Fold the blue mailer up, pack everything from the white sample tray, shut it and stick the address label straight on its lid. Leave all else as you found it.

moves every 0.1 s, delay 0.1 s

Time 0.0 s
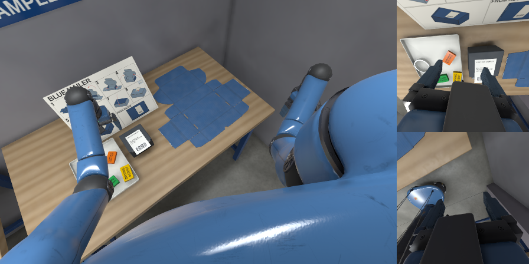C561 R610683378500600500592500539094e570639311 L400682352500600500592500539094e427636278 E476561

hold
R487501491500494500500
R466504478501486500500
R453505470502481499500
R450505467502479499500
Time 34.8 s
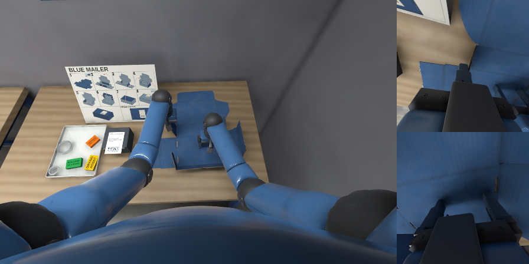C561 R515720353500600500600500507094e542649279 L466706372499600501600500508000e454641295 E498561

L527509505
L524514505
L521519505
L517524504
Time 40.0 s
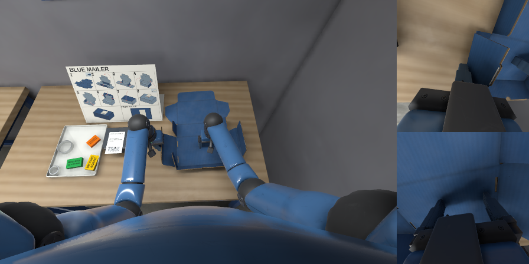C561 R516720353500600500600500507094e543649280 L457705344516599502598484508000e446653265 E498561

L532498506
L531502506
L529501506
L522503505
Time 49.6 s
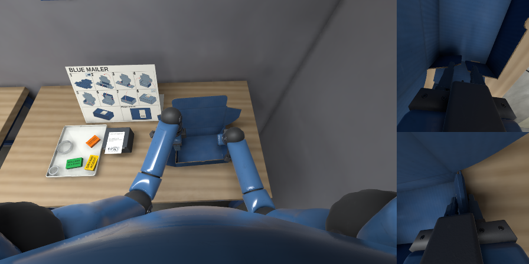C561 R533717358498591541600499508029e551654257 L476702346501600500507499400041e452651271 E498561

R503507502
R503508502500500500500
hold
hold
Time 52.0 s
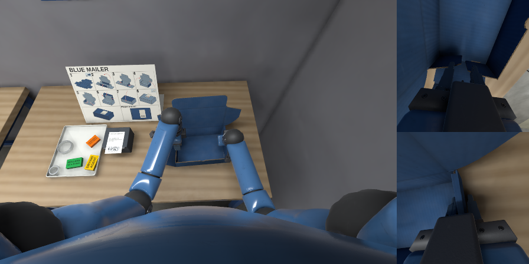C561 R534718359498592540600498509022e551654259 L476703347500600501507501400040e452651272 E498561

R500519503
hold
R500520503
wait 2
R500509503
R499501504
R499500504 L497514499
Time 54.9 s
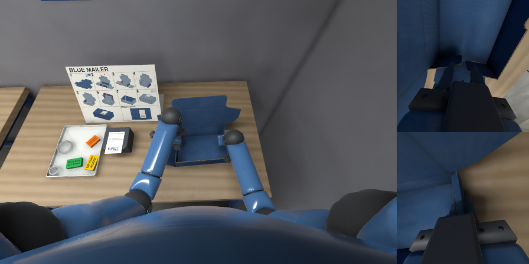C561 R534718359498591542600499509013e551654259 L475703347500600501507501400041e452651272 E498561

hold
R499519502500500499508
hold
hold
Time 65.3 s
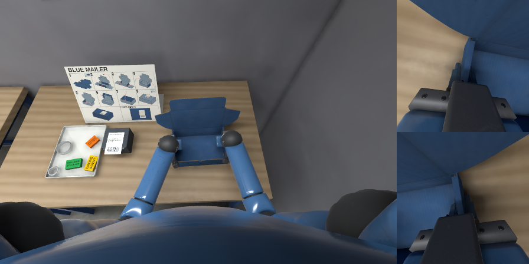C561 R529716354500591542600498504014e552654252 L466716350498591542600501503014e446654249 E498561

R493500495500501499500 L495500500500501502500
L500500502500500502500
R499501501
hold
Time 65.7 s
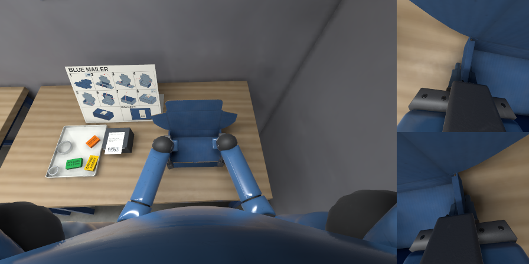C561 R528716353500591542600499503014e552654252 L465716350498591542600501502014e446654249 E498561

B500506500
B499518500
B497530500
B496538501
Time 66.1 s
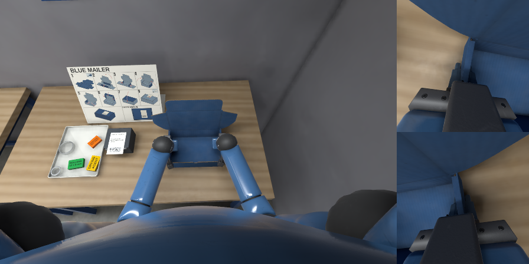C561 R526716352500591542600499503014e549654252 L464716350497591542600502502014e443654249 E498561

B496544501
B496546501
B496543501
B497537501
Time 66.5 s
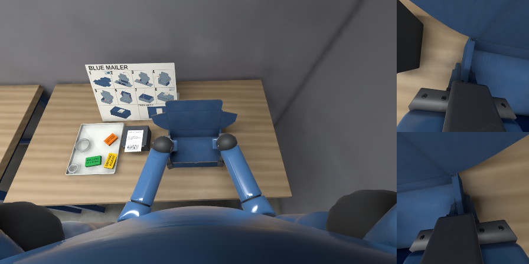C561 R528716353501591542600498503014e554654252 L466716350498591542600501502014e447654249 E498561

B498528500
B498517500
hold
hold
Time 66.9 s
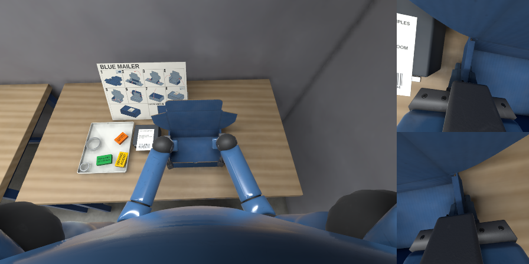C561 R528716353501591542600498503014e553654252 L466716350498591542600501502014e447654249 E498561

hold
hold
hold
hold
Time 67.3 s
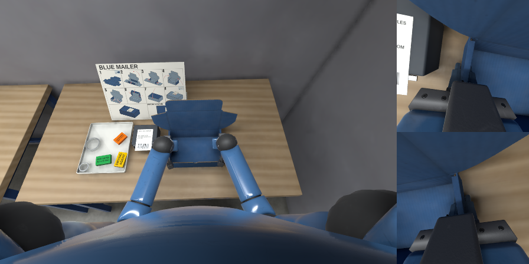C561 R527716353500591542600499503014e551654252 L465716350498591542600502502014e445654249 E498561

R498504500 L499504501
R499508500500500499515 L501508501500499502515
R500507500 L502507501
R500507500 L502507501
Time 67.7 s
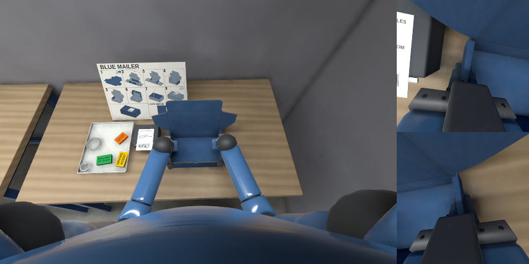C561 R528718353500591542600499502014e552654254 L465718351498591542600502502014e446654250 E498561

hold
R500506500
R501502500 L500503500501499501500
R501495499 L501495500
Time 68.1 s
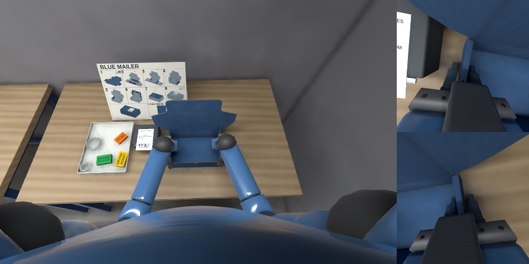C561 R527718353500591541600498503029e552654254 L465718351498591541600502501029e446654250 E498561

R501477494497501499500 L500478495497498501500
R501459489494501500500 L500459489494499500500
R501451486492500500500 L500451485492500499500
R503451486491502502503 L495452485492498499540
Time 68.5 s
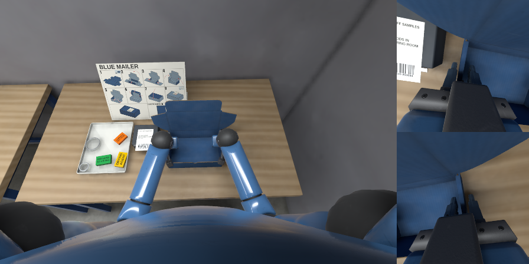C561 R527703348501594534600498503029e552654253 L465703346498594534600501502029e446654249 E498561

R510457489493510512500 L474464490494489499540
R518465491494518521500 L453479493497479499540
R523471494494520526500 L450491494498471498540
R523475498495520527500 L453499494498466498540
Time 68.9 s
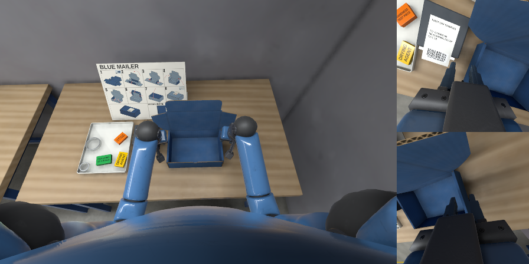C561 R534686344481594527595525480032e553654252 L450692343492596527595499530050e445654249 E498561

R522477500494520528500 L450504498498465499536
R520478502493519528500 L445507501498467499500
R517478505491519526500 L441508505498474499500
R512479506488518526500 L439508509498481499500
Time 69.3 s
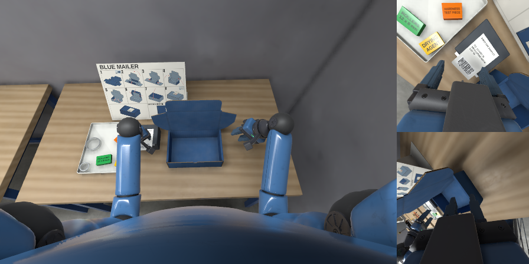C561 R543676345451582528566556451032e554654255 L426695344483597519571499570086e444654255 E498561

R508479507486517525500 L439509510499484499500
R505478508484516524500 L439508509499485500500
R503477510482516524500 L439508509499485500500
R502477511481515524500 L439508509499484500500
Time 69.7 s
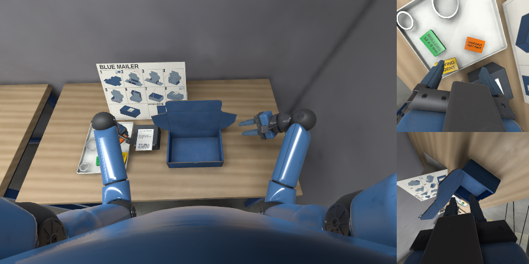C561 R546666348429565526526559424032e558653263 L400699348481597513553499585086e438652266 E498561

R500477512480515523500 L439508510500484500500
R499476514479516522500 L438507510500485500500
R497474516478516521500 L438507509499485500500
R495473518478516520500 L443507508499486500500
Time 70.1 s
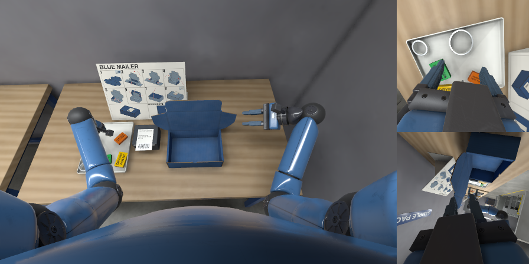C561 R545655355416547527489534407032e562651270 L373703353480598507531500595086e425645280 E498561

R495473519477516519500 L464504505500491500500
R495474518478515518500
R497484511486510511500
R500495503
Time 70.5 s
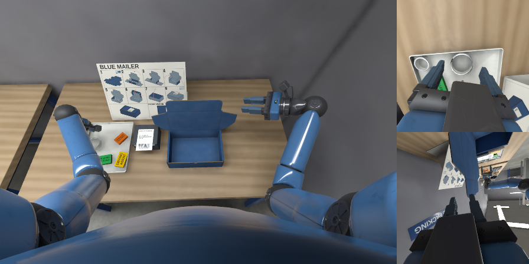C561 R543645362412534533465500406032e564650273 L365704354480598505524500597086e421642284 E498561

L500499499
hold
hold
hold
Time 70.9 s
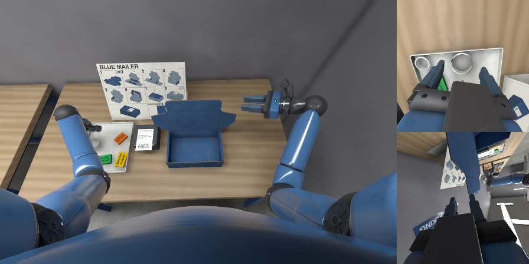C561 R543645362412534533465500406032e564650273 L364704354479598505524500597086e420642284 E498561

R500499499 L500499499
R500498497 L500498497
L500498497
hold
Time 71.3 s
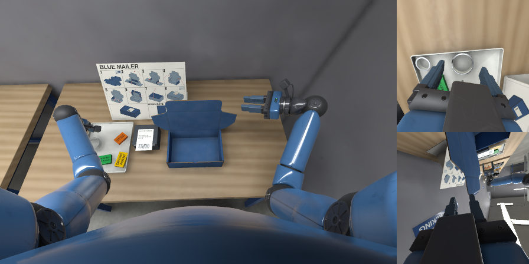C561 R543645361412534533465500406032e563650273 L364703353479598505524500597086e420642284 E498561

hold
R500500500
hold
L501510500
L503528501
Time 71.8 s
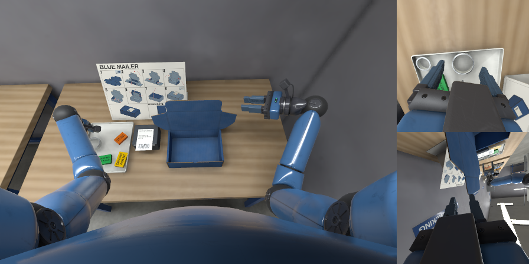C561 R543645361412534533465500406032e564650273 L364704353479598505524500597086e420642284 E498561

L504536501
L502531500500501499500
L500520500
L500508500
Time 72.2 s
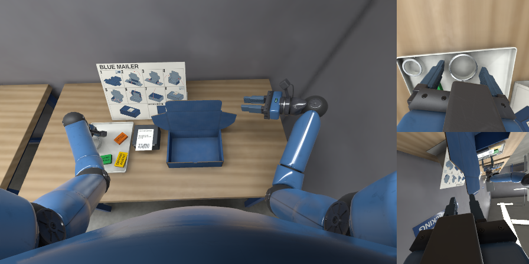C561 R543645361412534533465500406032e563650273 L365718353480598505524500597086e419641286 E498561

L500502500
hold
L500499499500500500474
hold
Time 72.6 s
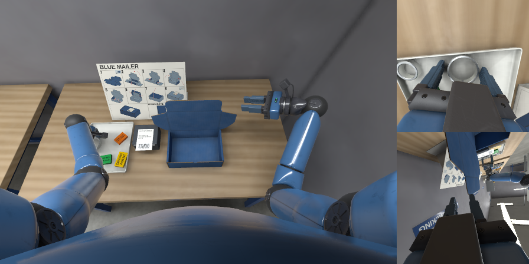C561 R543645361412534533465500406032e563650273 L365719354480598505524500597086e419641286 E498561

L500500500
hold
hold
hold
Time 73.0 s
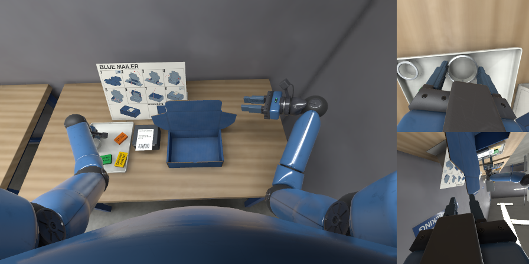C561 R543645361412534533465500406032e563650273 L365719354480598505524500597071e419641286 E498561

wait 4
L501500500
hold
hold
hold
L504475499500501500500
L511453498500503500500
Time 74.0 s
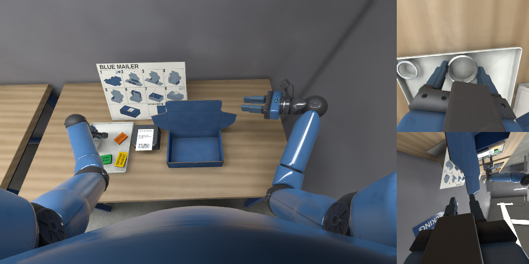C561 R543645361412534533465500406032e564650273 L366715353480598505525500597071e421642284 E498561

L529458495500509501500
L548475492500515500500
L558485490500518500500
L559488491500518500500
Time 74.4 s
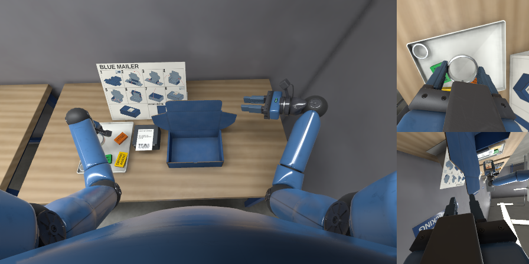C561 R543645361412534533465500406032e564650273 L384701350481598509543500590071e431649274 E498561

L559489491499519500500
L559489491499519499500
L560490490500519499500
L560489490500519499500
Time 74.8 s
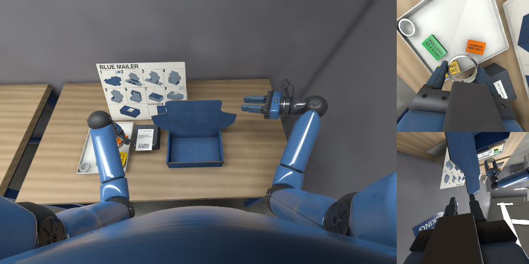C561 R543645361412534533465500406032e564650273 L410697346484598514567500574071e441653262 E498561

L560489490500519500500
L560489490500518500500
L560491491500517499500
L560493493500517499500
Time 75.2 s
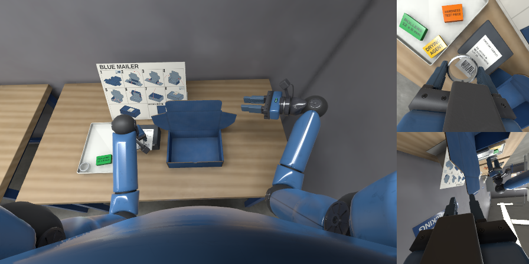C561 R543645361412534533465500406032e563650273 L436693342488598518584501554071e445654254 E498561

L561496495500516499500
L562497496500515499500
L562497497500515499500
L562497497500515499500
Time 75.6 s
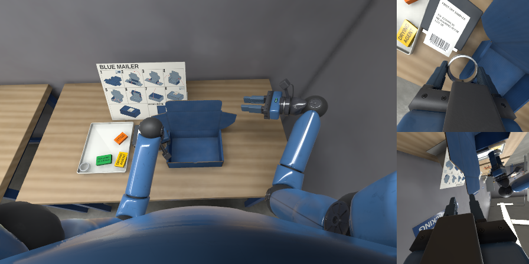C561 R543645361412534533465500406032e564650273 L463691339493598520595501532071e447654253 E498561

L562498496500515499500
L562498496500514499500
L561498496500514499500
L561500497500514500500
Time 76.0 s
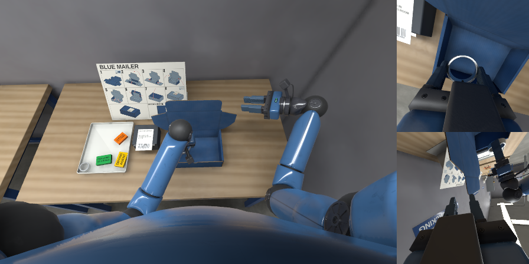C561 R543645361412534533465500406032e563650273 L490691337497598521599500511071e452653258 E498561

L559509499500510500500
L553520501500505499500
L533532502
L511540501
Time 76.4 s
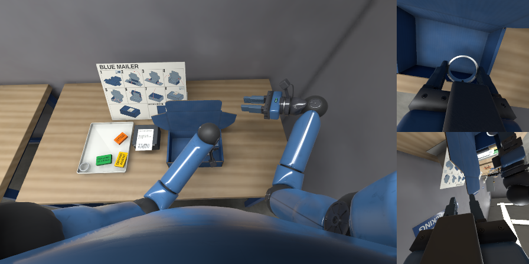C561 R543645361412534533465500406032e563650273 L510700337499598521600501502071e460651264 E498561

L501539500
R499499499 L499535500
L500529501
L500523501500500500510
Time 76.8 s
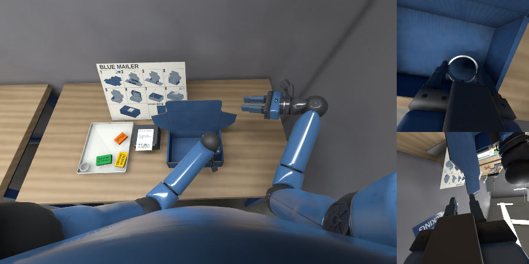C561 R543645361412534533465500406032e564650273 L511716338499598521600500502071e461651265 E498561

L500513500500500500509
hold
hold
hold
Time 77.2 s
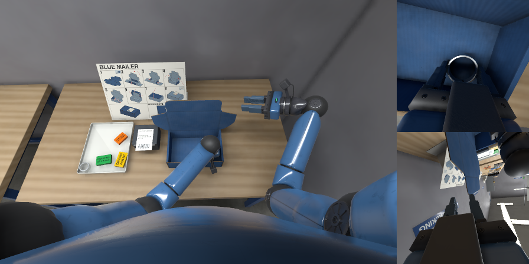C561 R543645361412534533465500406032e563650273 L511719338499598521600500502081e460651265 E498561

L500500500
hold
hold
hold
L500477499
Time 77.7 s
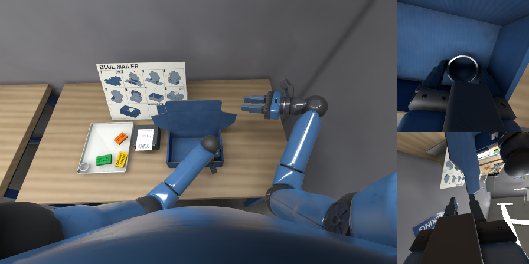C561 R543645361412534533465500406032e563650273 L511719338499598521600500502080e460651265 E498561

L500455498
L500448497
L496450497500500500504
L477461499
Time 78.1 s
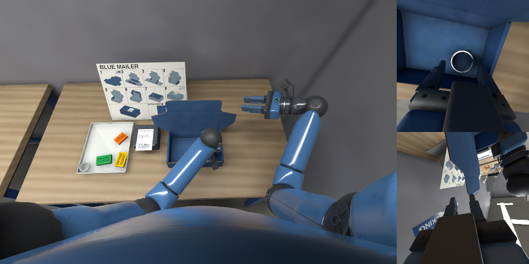C561 R543645361412534533465500406032e564650273 L510698337500598521600500502080e459651264 E498561

L456475500499499500500
L445487499499498500500
L441495497500498501500
L440499495500498501500
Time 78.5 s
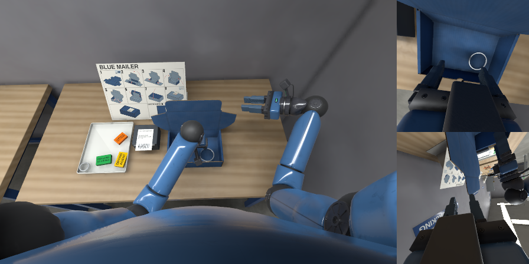C561 R543645361412534533465500406032e564650273 L489691336500598520600500504084e451653257 E498561

L442501495500498501500
L442502496500498501500
L442502496500498501500
L441502496500498501500
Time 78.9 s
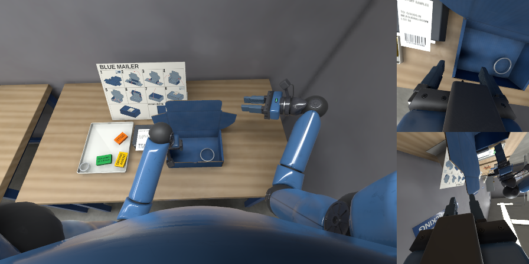C561 R543645361412534533465500406032e563650273 L463692335499598520600500507084e445654248 E498561

L441502496500498500500
L441503496500498500500
L441504496500498501500
L442507497500497502500
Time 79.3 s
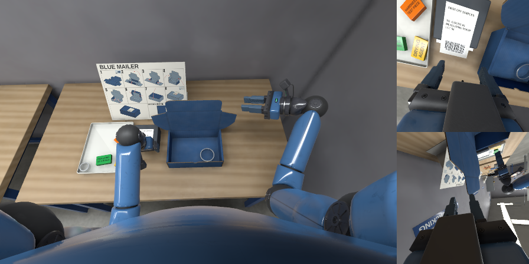C561 R543645361412534533465500406032e564650273 L437693333499598520600499509084e445654244 E498561

L442510498500497501500
L442511498500497501500
L442511498
L442511499500498501500
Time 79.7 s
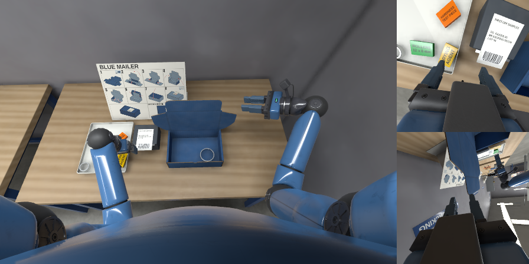C561 R543645361412534533465500406032e563650273 L412698333498598520599499513084e444654249 E498561

L442511499500497501500
L442511498500497501500
L446510498500497501500
L466506499
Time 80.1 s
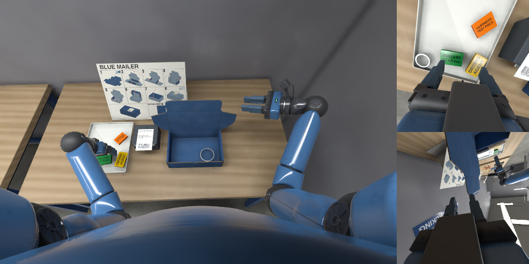C561 R543645361412534533465500406032e564650273 L387703332497598520599499517084e437653257 E498561

L488502499
hold
hold
hold
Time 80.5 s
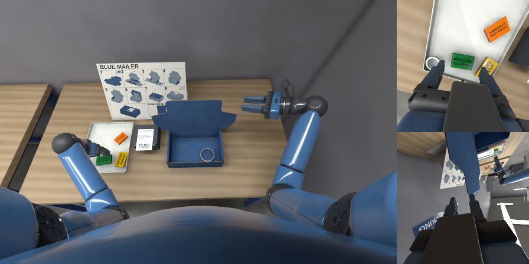C561 R543645361412534533465500406032e563650273 L384703332496598520599500517084e436653258 E498561

hold
L500519500
L500536500
L501536500
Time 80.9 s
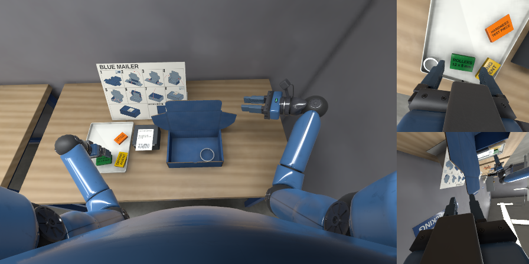C561 R543645361412534533465500406032e564650273 L384711332496598520598500517084e436653258 E498561

L500527500
L500515499
hold
hold
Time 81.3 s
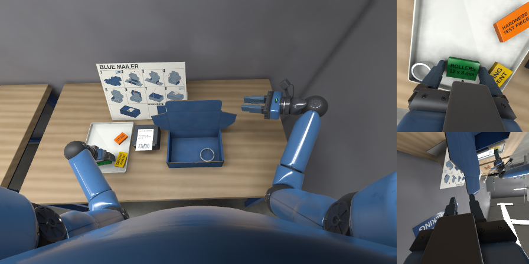C561 R543645361412534533465500406032e564650273 L384719332496598520599500517084e436653258 E498561

L500499500500500500474
hold
hold
hold
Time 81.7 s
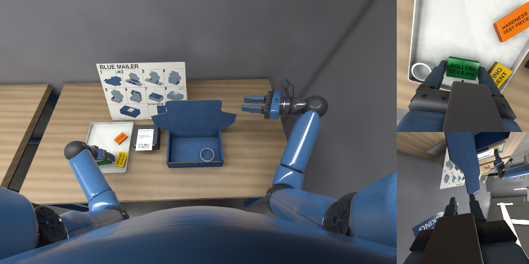C561 R543645361412534533465500406032e564650273 L384719332496598520599500517070e436653258 E498561

hold
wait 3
L503476500
L510454500
L528458501500501500500
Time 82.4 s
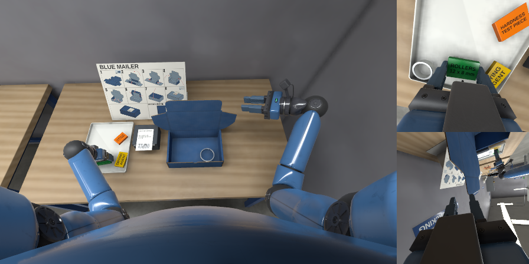C561 R543645361412534533465500406032e564650273 L386712332496598520598500517069e437653257 E498561

L547473501500503500500
L555481501500503500500
L557484501500503499500
L558486502500503499500
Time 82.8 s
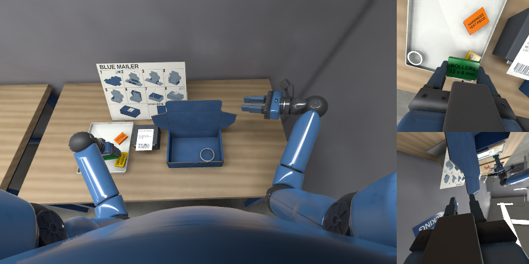C561 R543645361412534533465500406032e563650273 L405700333496598520599501514069e444654249 E498561

L557487502500503499500
L557487502500503499500
L557487503500503499500
L557490508500504499500
